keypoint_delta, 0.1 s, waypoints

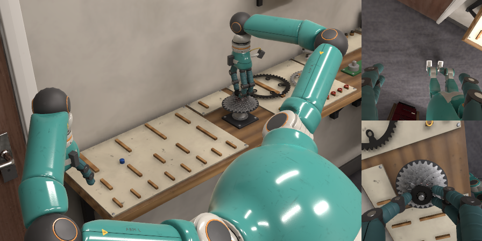R 152 956 1688, -1 100 0, 42 0 -91, 34, tips 0 -26 145, 12 25 146, -12 25 147. L -280 808 980, 0 100 0, 50 0 87, 126, tips 0 75 145, 12 -74 147, -12 -74 147. Base. Camera 1913, -3 53 85, 100 5 0

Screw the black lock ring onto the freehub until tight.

R500500500524501489474501511t500506498i500495499m500496499 L500500500 B500500500
